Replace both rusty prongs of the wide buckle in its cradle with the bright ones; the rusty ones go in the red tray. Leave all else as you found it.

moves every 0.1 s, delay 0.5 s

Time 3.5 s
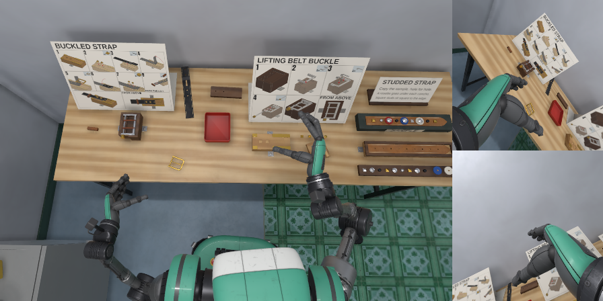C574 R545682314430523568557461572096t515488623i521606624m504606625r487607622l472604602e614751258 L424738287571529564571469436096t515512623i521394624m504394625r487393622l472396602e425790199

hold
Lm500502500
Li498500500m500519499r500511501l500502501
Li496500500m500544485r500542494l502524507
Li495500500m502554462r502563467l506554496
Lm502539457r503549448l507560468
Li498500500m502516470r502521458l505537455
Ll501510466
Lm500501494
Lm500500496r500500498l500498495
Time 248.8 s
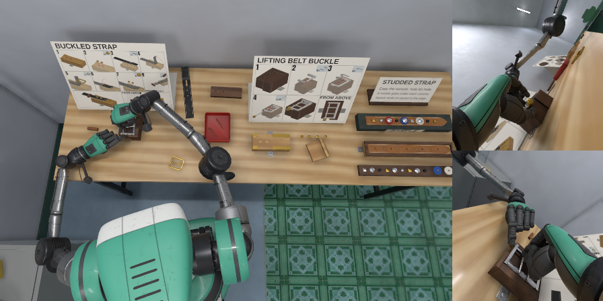C574 R397770353474596495405474481000t521543581i518542622m506543574r490540566l478538560e493742308 L394774343562549561437578501015t515474624i515431625m506457574r490459566l479461560e344774235

Ri498498498 Li500501500
Ri498501500 Lt499501500i500502499
Ri498502501 L501499500500500509500t500492497i502512496m500500499r500500499l500500499
Ri498503502 L503497500500501524500t502479492i505524491m500500497r500500497l500500497
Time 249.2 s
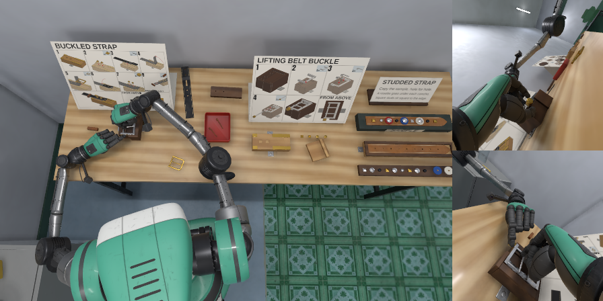C574 R398771354475597495405474481000t520542581i521540622m506543574r490540566l478538560e493742308 L395774344562549561437578501010t515471624i515435625m506457574r490459566l479461560e344774235

L505496499500501536500t504467484i507535482
L505497499501500541500t506460477i508541473m500500497r500500497l501500497
Ri498502500 L505496499501500542500t505468480i505533477m500500497r500500497
Ri499502501 L506497498501500541500t506473485i505528482m500500497r500500497l501499498
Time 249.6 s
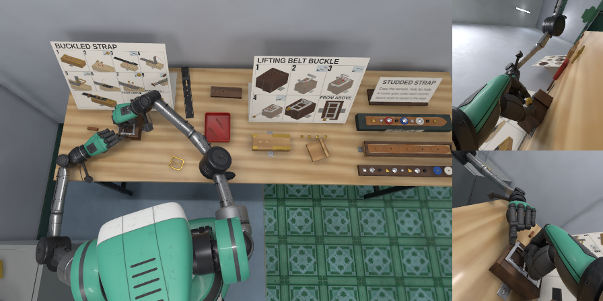C574 R398771354475597495405474481000t521544581i519539620m506543574r490540566l478538560e493742308 L395774344562550561437577501007t516469624i515436625m506456574r490459566l479461560e344773236

Ri499504501 L506497499501500541500t503511505i498489504m500501504r500500502l500500502
Ri499504502 L506499500501500541500m500500505
Ri500502501 L504499501501500529500l500500502
Ri500502501 L502499500501499513500t501505501r500500502l500500502
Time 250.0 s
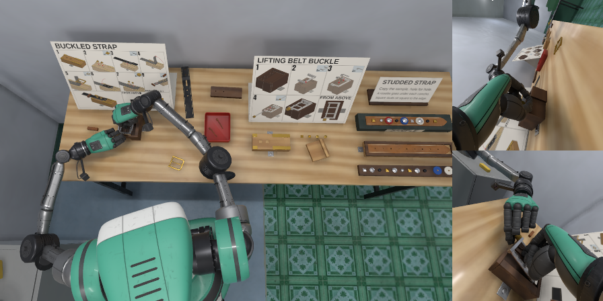C574 R398772354475597495405474481000t521543581i518544623m506543574r490540566l478538560e493742308 L396774344525575561405530502000t512456619i518450621m507456570r490460562l479461556e336758240

Ri500502501 L500499499500500503500r500500502
Ri499502501 Lt499502500r500500502
Ri499503501 L500500500
Lt498501500
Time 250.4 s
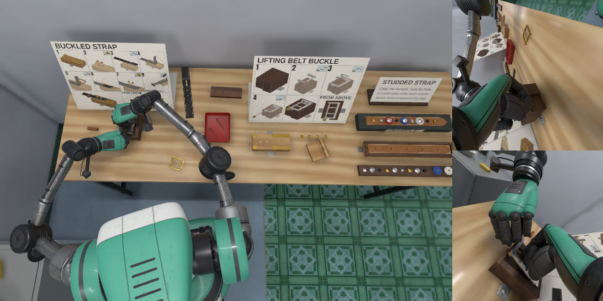C574 R398772354475597495405474481000t521543581i518546624m506543574r490540566l478538560e493742308 L397774344487578562402482502000t515465624i516442625m507457573r490460563l479461557e338752250

Lt498500500
R500498500 L500499500
R500496500 Lt498499500
R501495500
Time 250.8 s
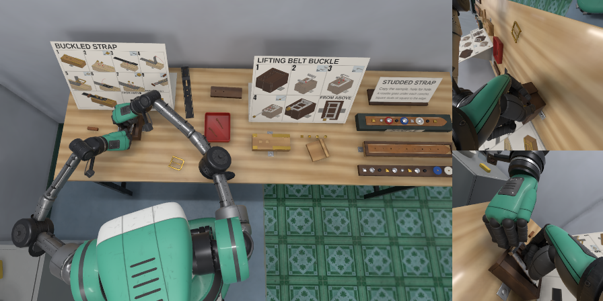C574 R398772354475597495405474481000t521544581i517547624m506543574r490540566l478538560e493742308 L397774344482577562403476502005t516468624i516440625m507456574r490460566l479461559e338752251

R501495499 Lt499498500
R501494499
R500495499
R500495500
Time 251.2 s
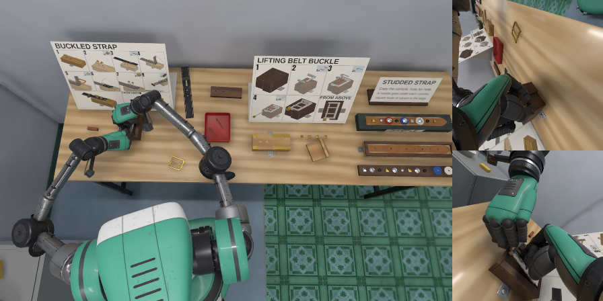C574 R398771354475597495405474481000t521544581i517548624m506543574r490540566l478538560e493742308 L397773344482577562403476502005t515468624i516440625m507456574r490460566l479461559e338752251

R501495500i500499500 Lt499499500
R501492500
R501490499
R500488499 Lt500499500
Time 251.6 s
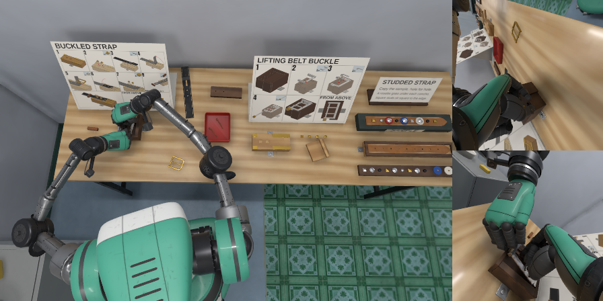C574 R398769354475597495405474481000t521544581i517549625m506543574r490540566l478538560e493741308 L397773344482577562403476502004t515467625i516440625m507456574r490460566l479461559e338752251

R500488500
R500492500
hold
hold
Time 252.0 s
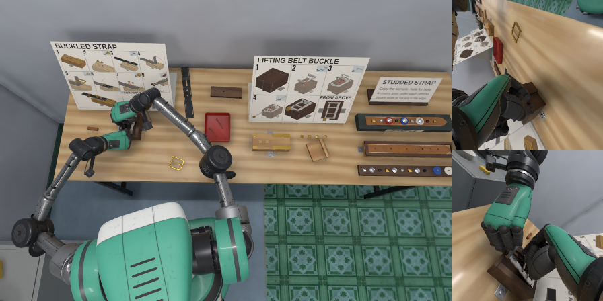C574 R398766354475597495405474481000t521544581i517548625m506543574r490540566l478538560e493740308 L397773344482577562403476502003t515467625i516440625m507456574r490460566l479461559e338752251

Lt500500499
hold
hold
hold
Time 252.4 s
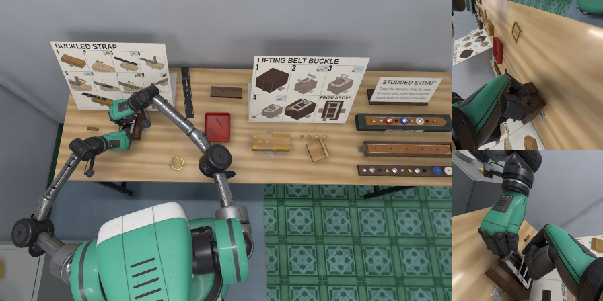C574 R398763354475597495405474481000t521544581i517548624m506543574r490540566l478538560e493738308 L397773344482577562403476502003t515466625i516440625m507456574r490460566l479461559e338752251

hold
Lt500507500i499492500
Lt500508500i499490500
Li498489500
Li498489501
Li498489501
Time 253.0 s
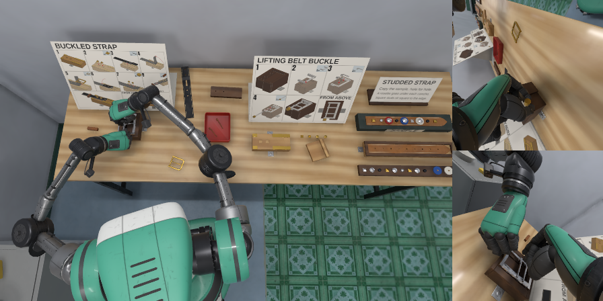C574 R398763354475597495405474481000t521544581i517548624m506543574r490540566l478538560e493739308 L397773344482577562403476502003t515467624i516440625m507456574r490460566l479461559e338752251

hold
Li498489502
Li498488502
L503499500
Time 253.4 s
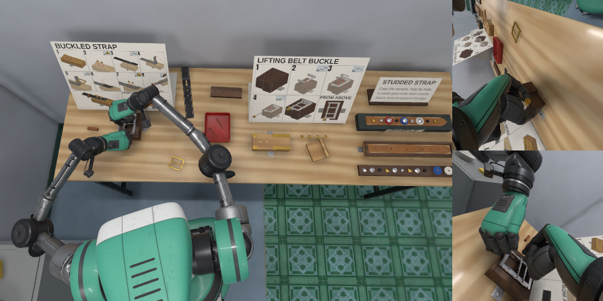C574 R398763354475597495405474481000t521544581i517548624m506543574r490540566l478538560e493739308 L396773344482577562403476502013t515474624i516435624m507456574r490460566l479461559e338751251

L503497500i498488502
L503496500i498487502
L504494500
L505493499501500500500i497487501
L505493499
L505494499
hold
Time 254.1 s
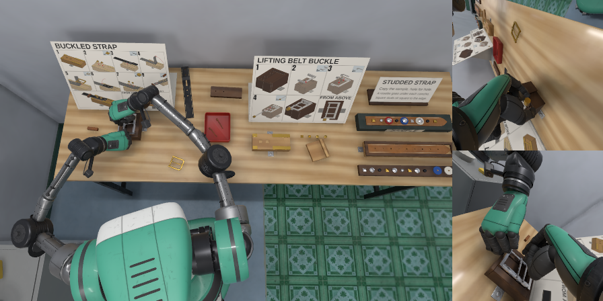C574 R398763354475597495405474481000t521544581i517548624m506543574r490540566l478538560e493739308 L396773343482577561403476502014t515474624i516434625m507456574r490460566l479461559e338751251

Li497487501
Li498488501
hold
hold
